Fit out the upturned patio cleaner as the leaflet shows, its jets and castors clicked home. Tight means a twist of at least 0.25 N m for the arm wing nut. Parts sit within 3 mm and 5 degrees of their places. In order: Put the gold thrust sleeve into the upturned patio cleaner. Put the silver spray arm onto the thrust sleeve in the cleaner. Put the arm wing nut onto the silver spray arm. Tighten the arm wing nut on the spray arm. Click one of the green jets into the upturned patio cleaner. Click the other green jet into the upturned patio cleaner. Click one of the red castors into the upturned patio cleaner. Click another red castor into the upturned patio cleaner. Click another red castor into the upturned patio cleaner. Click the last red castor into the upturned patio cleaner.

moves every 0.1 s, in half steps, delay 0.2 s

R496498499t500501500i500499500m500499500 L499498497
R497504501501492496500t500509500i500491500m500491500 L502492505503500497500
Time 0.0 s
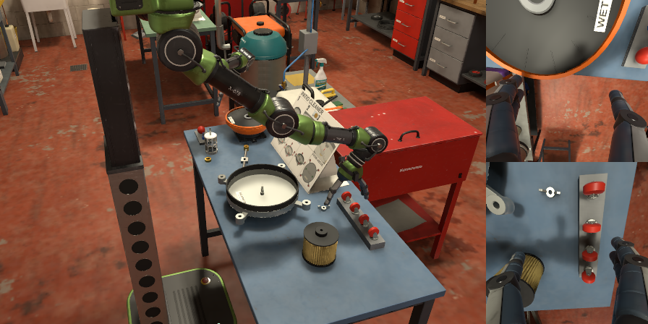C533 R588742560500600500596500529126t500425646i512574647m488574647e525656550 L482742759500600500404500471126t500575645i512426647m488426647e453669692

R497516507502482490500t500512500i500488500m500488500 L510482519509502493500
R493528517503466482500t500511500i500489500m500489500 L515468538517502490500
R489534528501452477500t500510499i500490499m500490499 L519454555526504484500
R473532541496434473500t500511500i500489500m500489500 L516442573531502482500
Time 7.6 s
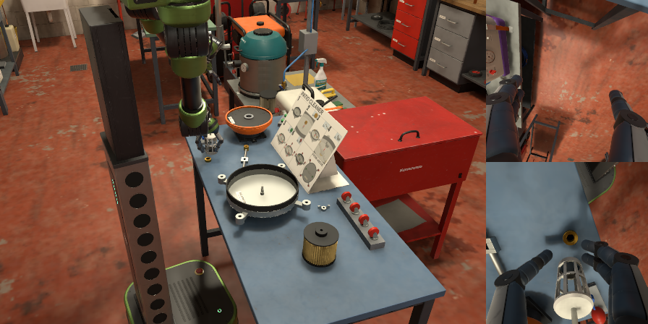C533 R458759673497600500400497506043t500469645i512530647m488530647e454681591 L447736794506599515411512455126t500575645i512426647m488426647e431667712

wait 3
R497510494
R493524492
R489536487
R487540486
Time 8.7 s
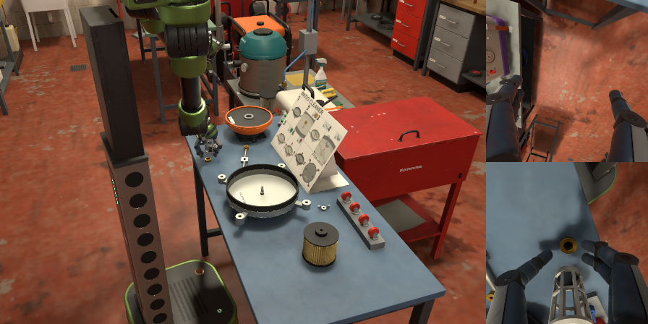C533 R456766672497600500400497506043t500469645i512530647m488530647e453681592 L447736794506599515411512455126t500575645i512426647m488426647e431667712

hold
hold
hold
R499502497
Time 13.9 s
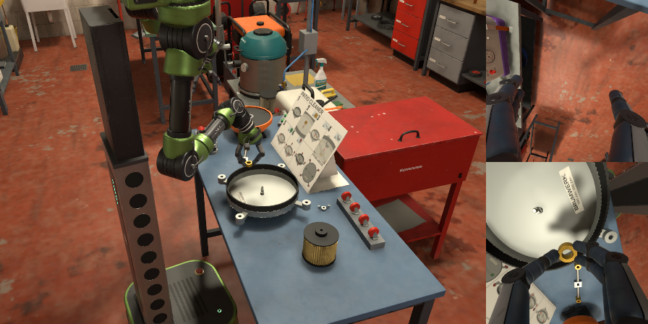C533 R503735606496600501400495506020t500480644i512517646m488518646e445684532 L447736794506599515411512455126t500575645i512426647m488426647e431667712

R536546447
R522546466499500497500
R511538481
hold
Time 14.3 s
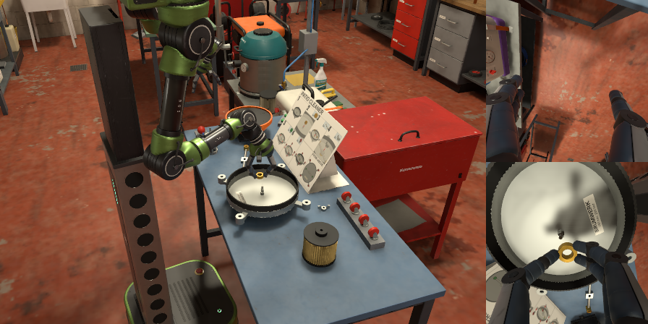C533 R513740593496600501400496506020t500480644i512517646m488518646e436683533 L447736794506599515411512455126t500575645i512426647m488426647e431667713

hold
hold
hold
hold
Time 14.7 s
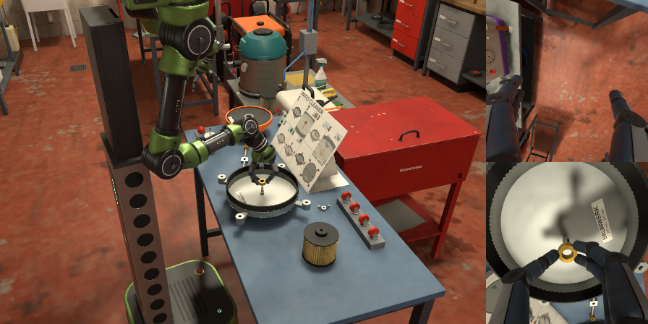C533 R514745591497600500400497506020t500480644i512517646m488518646e435683534 L447736794506599515411512455126t500575645i512426647m488426647e431667712

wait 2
R499502497
R501506498t500513496i500488496m500487495
R501510498
R501514498
R499514497
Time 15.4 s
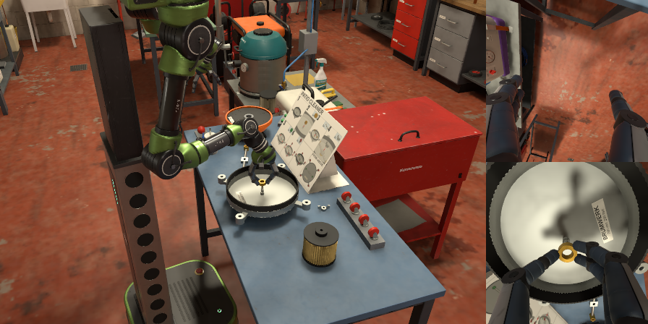C533 R514746591497600500400497506020t500480644i512517646m488518646e435683534 L447736794506599515411512455126t500575645i512426647m488426647e431667712

R499514497
R499514497
R499516497
R499516497
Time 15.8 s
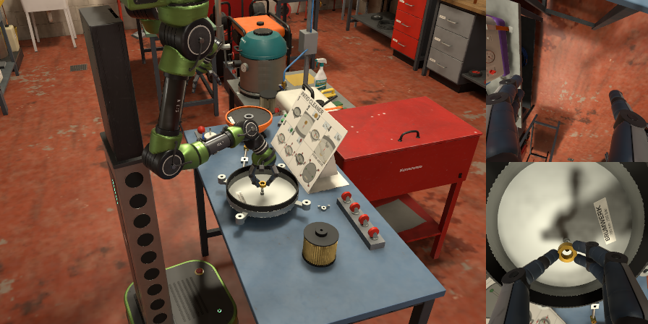C533 R515748591497600500400497506020t500479644i512517646m488517646e435683534 L447736794506599515411512455126t500575645i512426647m488426647e431667712

R499514497
R499514497
R499514497
R499516497
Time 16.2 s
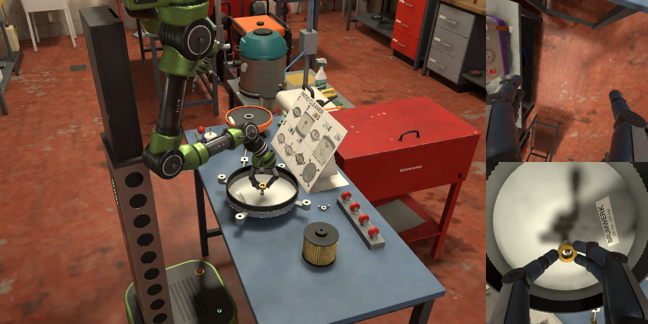C533 R515750592497600500400497506020t500479644i512517646m488517646e436683534 L447736794506599515411512455126t500575645i512426647m488426647e431667712

R499514497
R498516496
R499514497
R499514497
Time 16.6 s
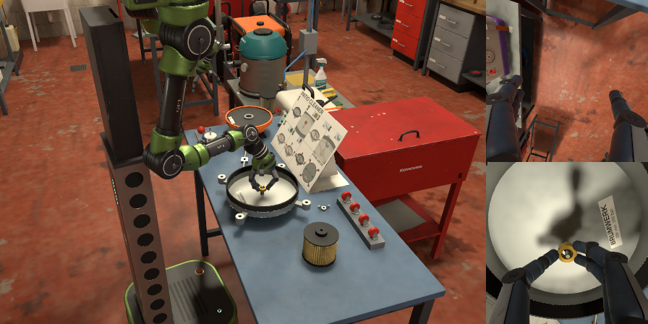C533 R515753592497600500400497506020t500480644i512517646m488517646e436683534 L447736794506599515411512455126t500575645i512426647m488426647e431667712

R498514499
R499516497
R499516497
R499514497
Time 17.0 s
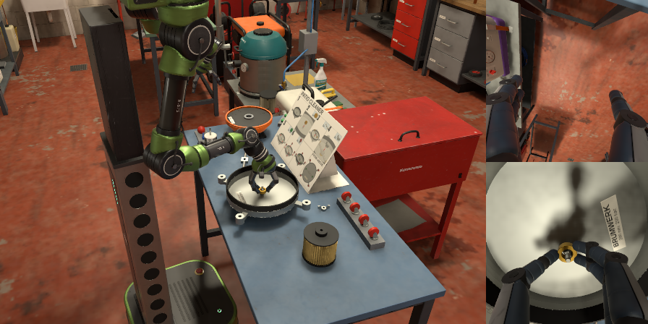C533 R515755591497600500400497506020t500479644i512517646m488517646e436683535 L447736794506599515411512455126t500575645i512426647m488426647e431667712

R499510497
R499508497
R499506497
R499508497
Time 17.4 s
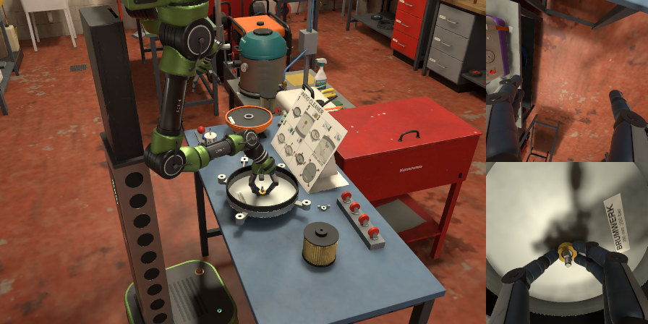C533 R515758591497600500400497506020t500479644i512517646m488517646e436683535 L447736794506599515411512455126t500575645i512426647m488426647e431667712

R499514497
R499500497
hold
hold
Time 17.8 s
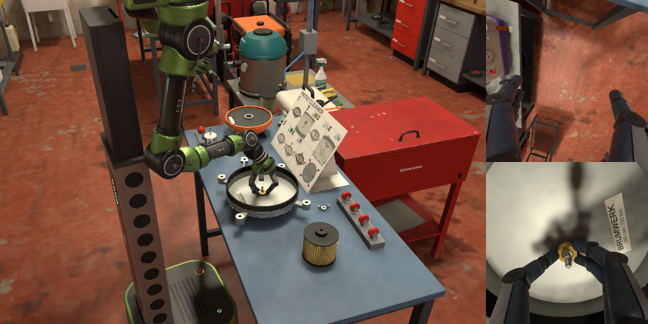C533 R515758592497600500400497506020t500480644i512517646m488517646e437683535 L447736794506599515411512455126t500575645i512426647m488426647e431666712

hold
hold
hold
Rt500508498i500493498m500493498
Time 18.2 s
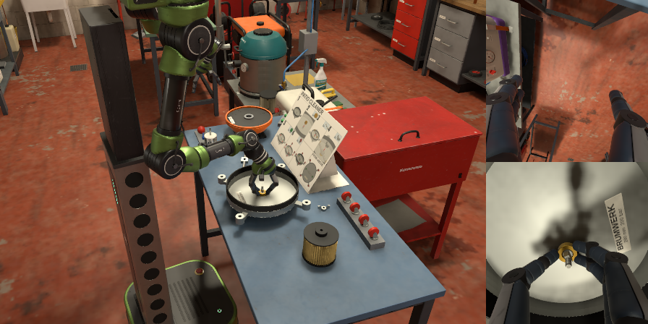C533 R515758592497600500400497506020t500480644i512517646m488517646e436684535 L447736794506599515411512455126t500575645i512426647m488426647e431667713

R499502497t500502500i500499500m500499500
Rt500499500i500501500m500501500
R499498497t500498500i500502500m500502500
R498480499t500496500i500503500m500503500
R496458502t500493500i500508500m500508500
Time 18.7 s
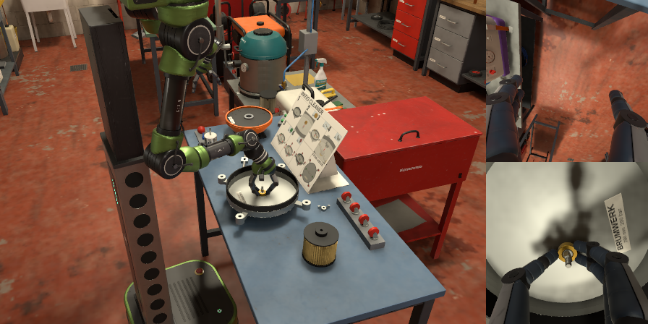C533 R515758592497600500400497506023t500479645i512518647m488519646e436683535 L447736794506599515411512455126t500575645i512426647m488426647e431667712

R493432519t500489500i500512500m500511500
R488420540t500493501i500510500
R482420571
R477430595
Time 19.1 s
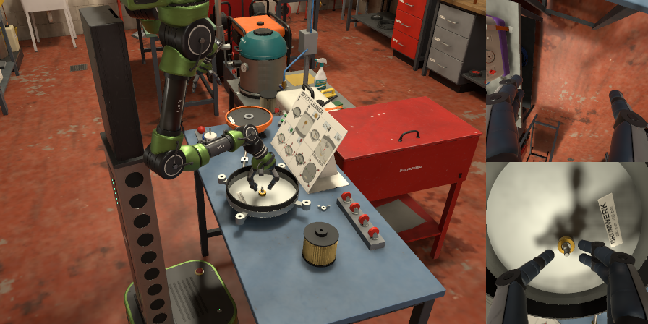C533 R514751593497600500400497506040t500470645i512527647m488527647e436683534 L447736794506599515411512455126t500575645i512426647m488426647e431667712

R472446616
R470460624
R467474629502502501500
R466484630
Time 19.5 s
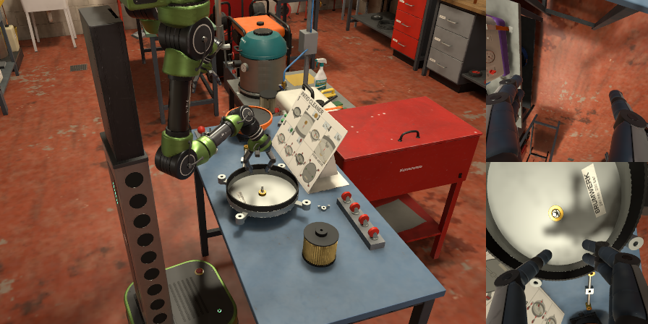C533 R511740608497600500400497506046t500468646i512531647m488531646e445685536 L447736794506599515411512455126t500575645i512426647m488426647e431667713

R465494632
R466504633
R467512631
R468520630
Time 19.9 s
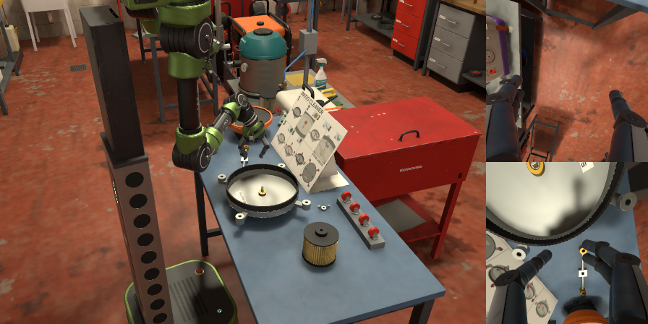C533 R506738629498600500400498507046t500468646i512531647m488531646e456688548 L447736794506599515411512455126t500575645i512426647m488426647e431667712

R469530628
R471540622500502500500
R471550608
R476556593
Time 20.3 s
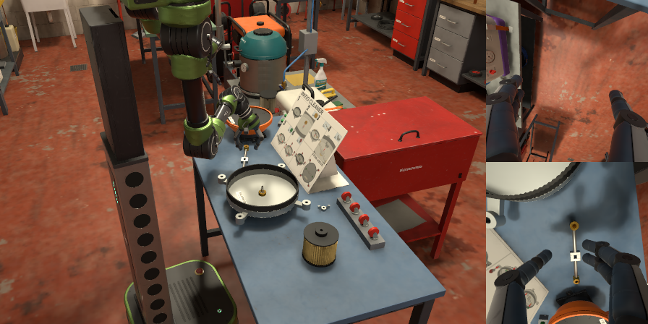C533 R501742651497600500400497507046t500468646i512531647m488531646e462688566 L447736794506599515411512455126t500575645i512426647m488426647e431667712

R481560568
R486560548
R491554527
R494544515
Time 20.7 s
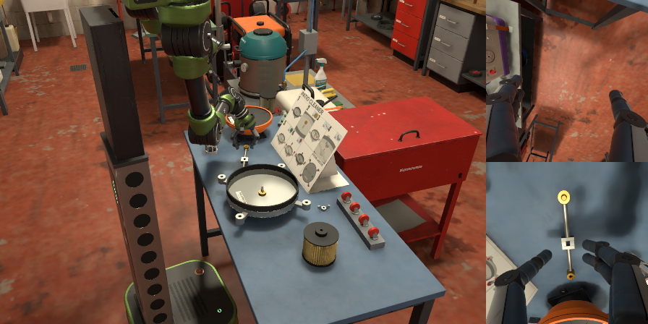C533 R497751666498600500400498507046t500468646i512531647m488531646e464685581 L447736794506599515411512455126t500575645i512426647m488426647e431667712

R497528505503500499500
hold
hold
hold
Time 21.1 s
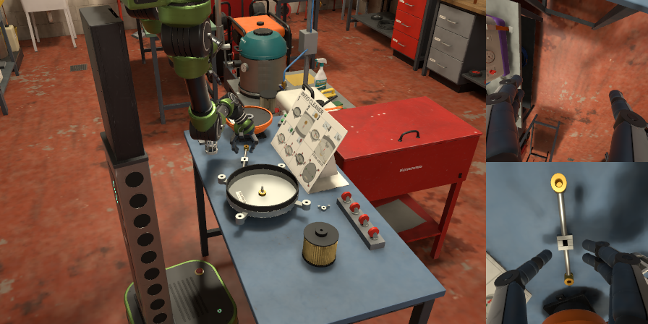C533 R497758669498600500400498508046t500468646i512531647m488531646e465683586 L447736794506599515411512455126t500575645i512426647m488426647e431667712

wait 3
R502514497
R502528497500502500500
R503544495
R502550497
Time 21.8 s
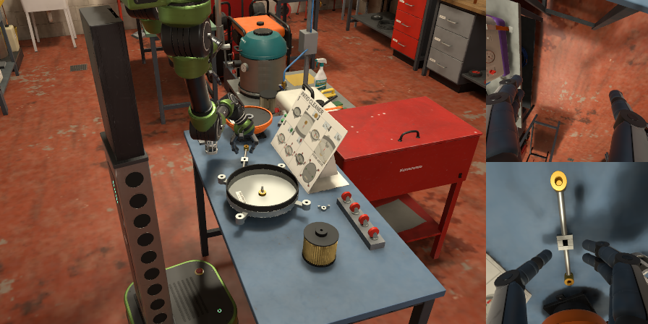C533 R497759669498600501400498507046t500468646i512531647m488531646e465683586 L447736794506599515411512455126t500575645i512426647m488426647e431667712

R502548497
R501538498
R499522497
hold
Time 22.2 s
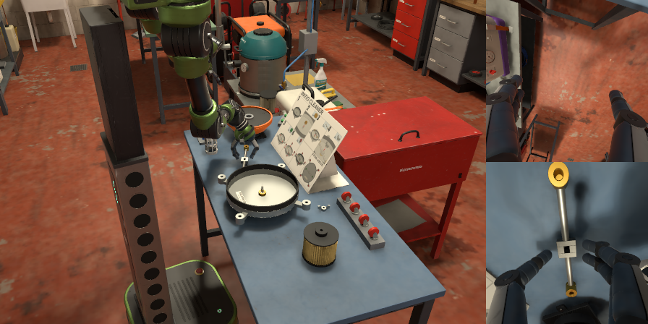C533 R497766668498600500400498508046t500468646i512531647m488531646e465682589 L447736794506599515411512455126t500575645i512426647m488426647e431667712

hold
hold
hold
hold
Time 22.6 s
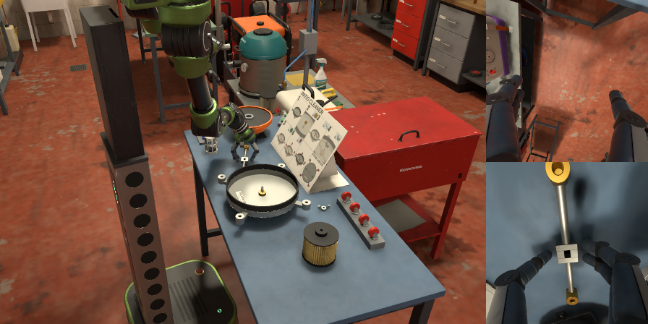C533 R497769668498600501400498508046t500468646i512531647m488531646e465682590 L447736794506599515411512455126t500575645i512426647m488426647e431667712

hold
R500500500499500502500t500505500i500495500m500495500
R500502500
Rt500505500i500495500m500495500
R499502497t500505500i500495500m500495500
Rt500505500i500495500m500495500
R499500497t500505500i500495500m500495500
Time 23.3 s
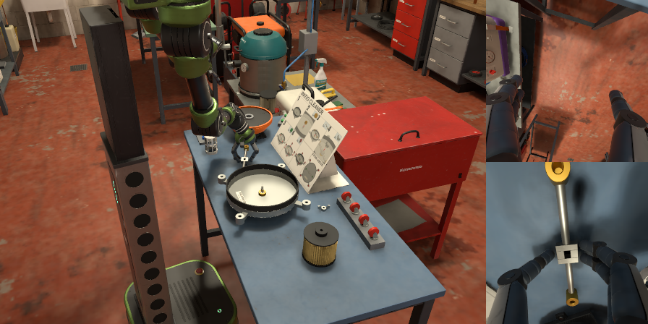C533 R497770669497600500400497508037t500473646i512527647m488527646e466681591 L447736794506599515411512455126t500575645i512426647m488426647e431667712

Rt500505500i500495500m500499500
Rt500504499i500497499m500497499
Rt500512495i500491497m500491497
Rt500519492i500485495m500485495
Rt500521491i500483494m500483494
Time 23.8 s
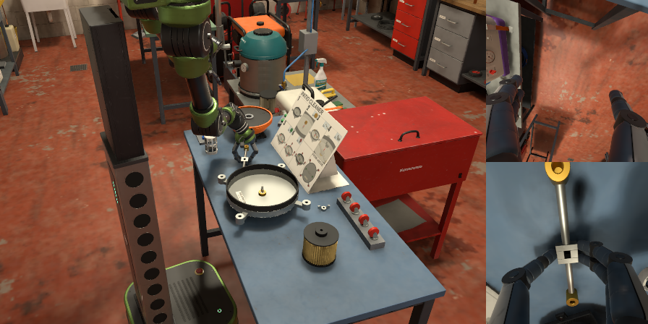C533 R497770669497600500400497508029t500477646i512523647m488523647e466681591 L447736794506599515411512455126t500575645i512426647m488426647e431667712

hold
hold
R499478497
R499454495
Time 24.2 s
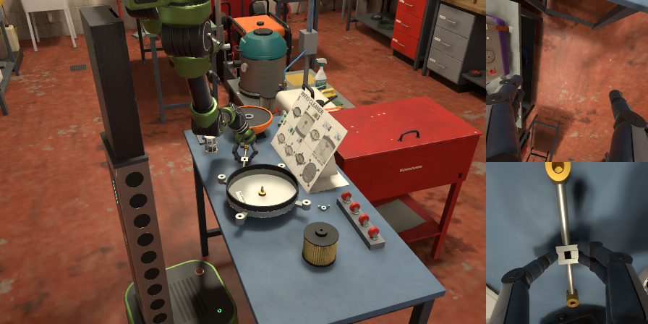C533 R498770669497600500400497508026t500479645i512522646m488522646e466681591 L447736794506599515411512455126t500575645i512426647m488426647e431667712

R501424491
R503400483500498500500
R505384471500496500500
R509378457500494500500
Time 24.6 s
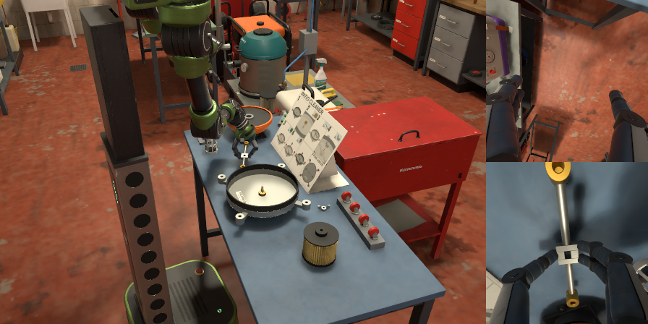C533 R498763668497600500400497508026t500479645i512522646m488522646e465682588 L447736794506599515411512455126t500575645i512426647m488426647e431667712

R513382438500492500500
R517390420498490499500
R520404403498486499500
R523420389498484499500
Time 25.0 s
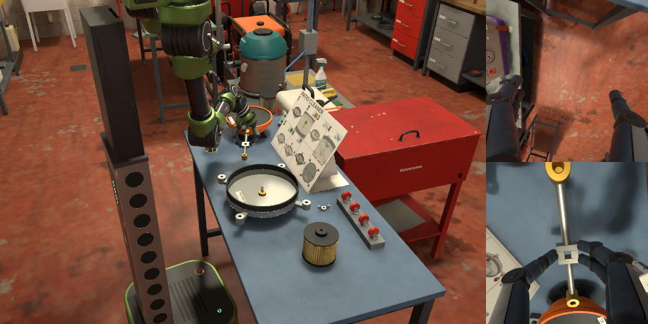C533 R499744661497600501400497505026t500479645i512522646m488522646e464685579 L447736794506599515411512455126t500575645i512426647m488426647e431667712

R525438378500482500500
R527454370500482500500
R527470367500480500500
R529484364498480499500
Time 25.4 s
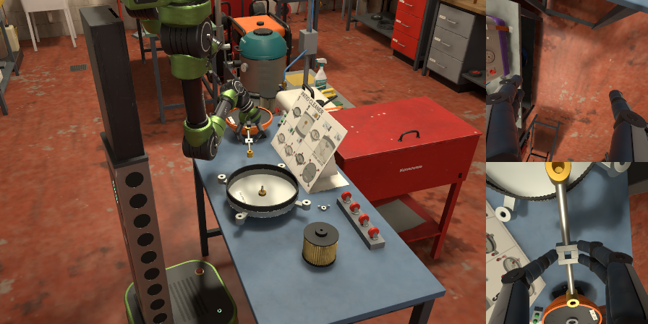C533 R503732644497600500400497496026t500479644i512522646m488522646e461688564 L447736794506599515411512455126t500575645i512426647m488426647e431667712

R529498364498480499500
R529510364498480499500
R528520366500480500500
R525530371500482500500
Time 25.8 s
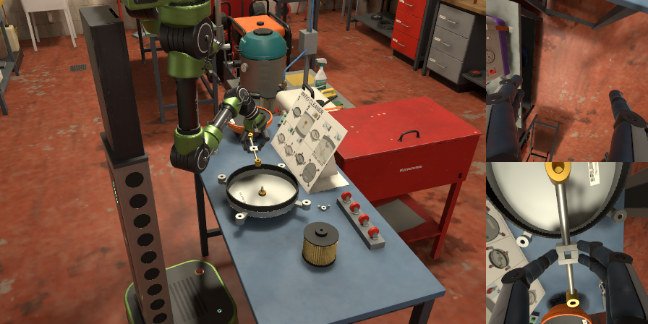C533 R508730623497600499401497485026t500479644i512522646m488522646e455688547 L447736794506599515411512455126t500575645i512426647m488426647e431667712

R523536381500484500500
R520542394499486497500
R516544412499488497500
R513546431499490497500
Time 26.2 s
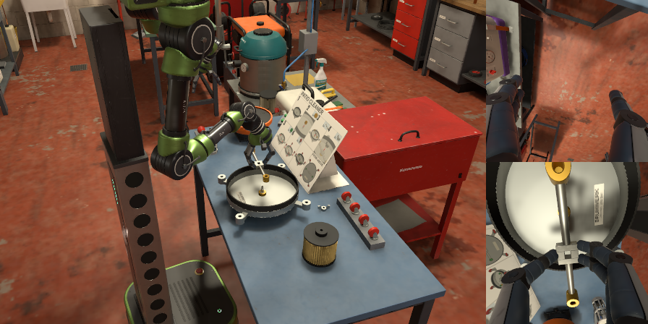C533 R512735603496600499403496475026t500479644i512522646m488522646e442685535 L447736794506599515411512455126t500575645i512426647m488426647e431667712

R508542454
R505536471500496500500
R501524482
hold
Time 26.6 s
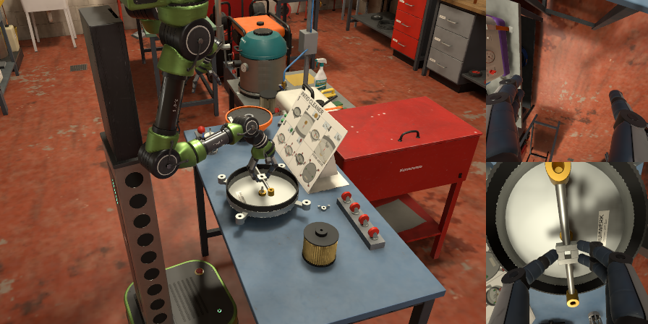C533 R514742593497600499405497470026t500479644i512522646m488522646e432682534 L447736794506599515411512455126t500575645i512426647m488426647e431667713

R499504495
hold
Rt500519493i500482494
hold
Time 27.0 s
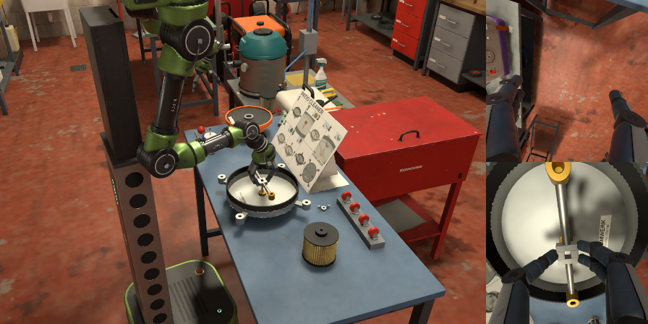C533 R515745592497600499405496470026t500479644i512522646m488522646e431682534 L447736794506599515411512455126t500575645i512426647m488426647e431667713

hold
R499500497
R501504498
R501510498
R501512498
R499514497
R498514496
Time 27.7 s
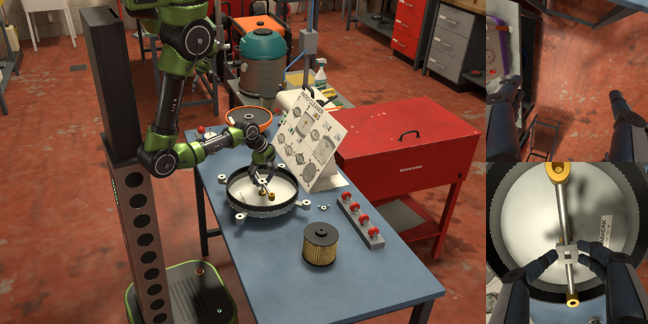C533 R515746592497600498405496470026t500479645i512522646m488522646e431682534 L447736794506599515411512455126t500575645i512426647m488426647e431667712

R498514496
R499512497
R499512497
R499514497
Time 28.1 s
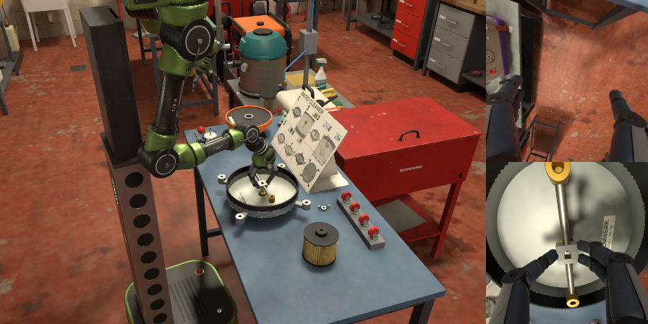C533 R515748592497600498405496470026t500479645i512522646m488522646e432682535 L447736794506599515411512455126t500575645i512426647m488426647e431667712

R499514497
R499514497
R499512497
R499514497
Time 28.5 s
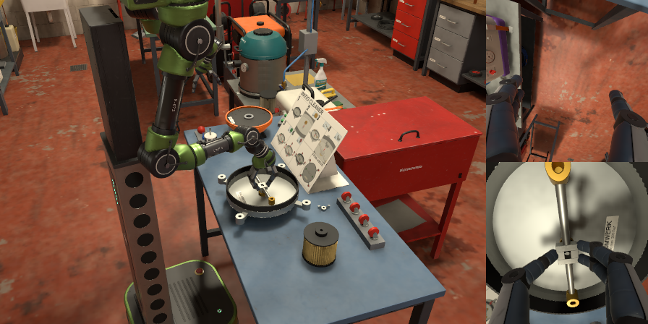C533 R515751592497600498405496470026t500479645i512522646m488522646e432682535 L447736794506599515411512455126t500575645i512426647m488426647e431667712

R499512497
R499510497
R499506497
R498506499
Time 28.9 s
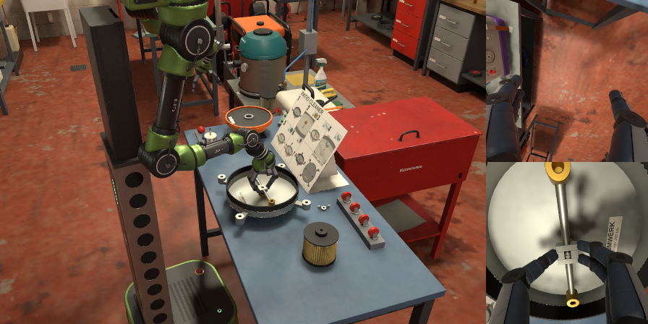C533 R515753592497600499405496470026t500479645i512522646m488522646e432682535 L447736794506599515411512455126t500575645i512426647m488426647e431667712

R498506499
hold
R499504497
R499504497500500500500
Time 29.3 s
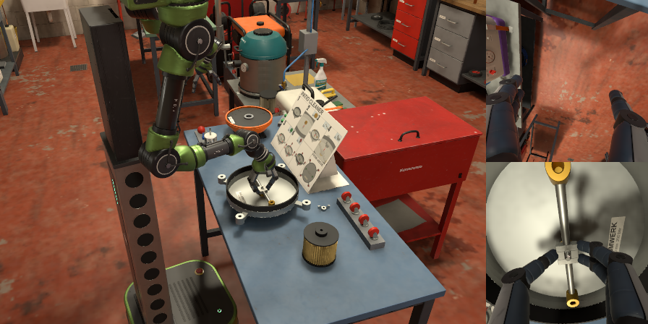C533 R515754592497600498405496470026t500479645i512522646m488522646e432682535 L447736794506599515411512455126t500575645i512426647m488426647e431667712

R499508497
R499512497
R499498497
hold
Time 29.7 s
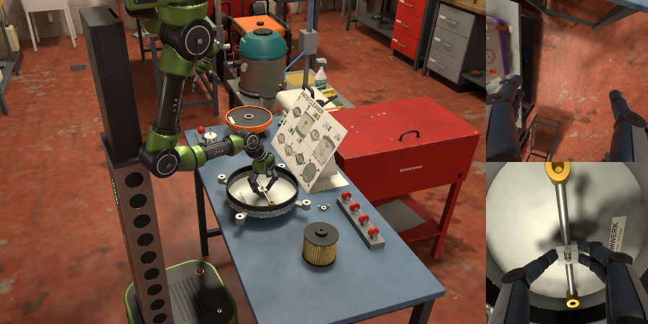C533 R515755592497600498405497470026t500479645i512522646m488522646e432682535 L447736794506599515411512455126t500575645i512426647m488426647e431667712

hold
hold
hold
hold
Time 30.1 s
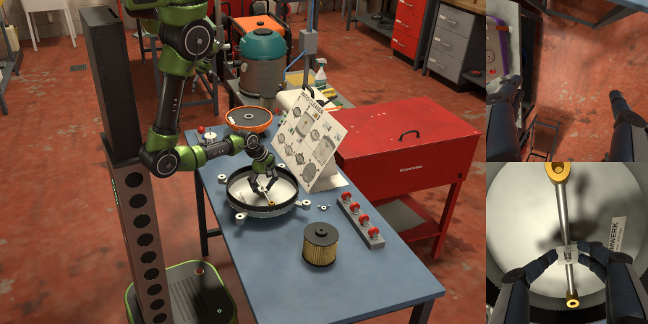C533 R515755592497600498405496470026t500479645i512522646m488522646e433682535 L447736794506599515411512455126t500575645i512426647m488426647e431667713

R499500497t500517494i500484494m500485495
R499502497t500508498i500493498m500493498
Rt500499500i500501500m500501500
R499498497t500498500i500502500m500502500
R499480497t500497500i500503500m500503500
R502460497500502500500t500497500i500503500m500503500
R513434494500512500500t500495500i500504500m500505500
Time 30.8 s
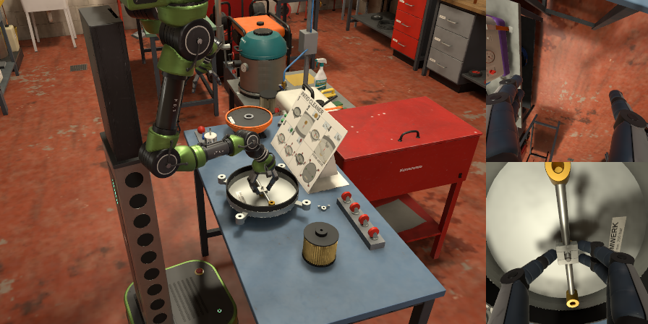C533 R515755592497600498405496470031t500477645i512524646m488524646e432682535 L447736794506599515411512455126t500575645i512426647m488426647e431667712

R530420492500526500500t500495500m500503500
R559418486500548500500
R589426482500570500500
R610446478500586500500i500501500
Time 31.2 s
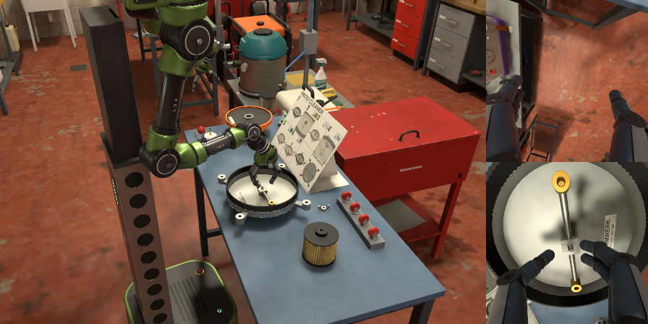C533 R517745591497600499403497477039t500472645i512528646m488528646e432683536 L447736794506599515411512455126t500575645i512426647m488426647e431667712

R620464477500594500500
R625484476500598500500
R625498476498598499500
R625514476498598499500
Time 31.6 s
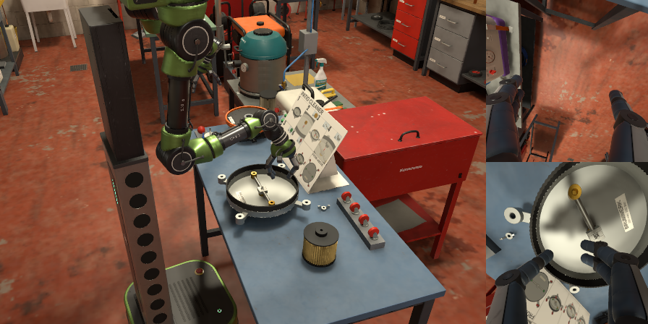C533 R534737588496600501403496522041t500470645i512529646m488528646e443687546 L447736794506599515411512455126t500575645i512426647m488426647e431667713

R624526475498598499500
R618538476498594499500
R611548477498586499500
R595558479499574497500
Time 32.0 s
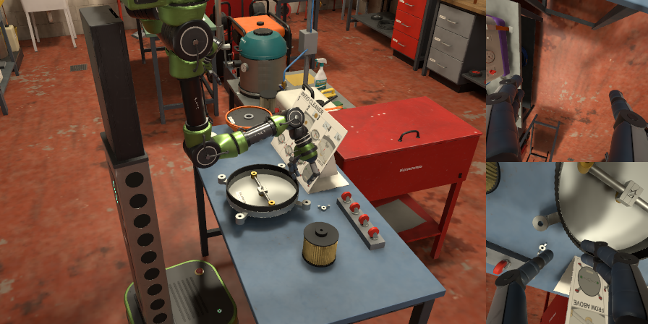C533 R554739585497600503428496569041t500470645i512529646m488528646e463688557 L447736794506599515411512455126t500575645i512426647m488426647e431667712

R577564483499562497500
R555566486499546497500
R538562490498532499500
R520554493500518500500
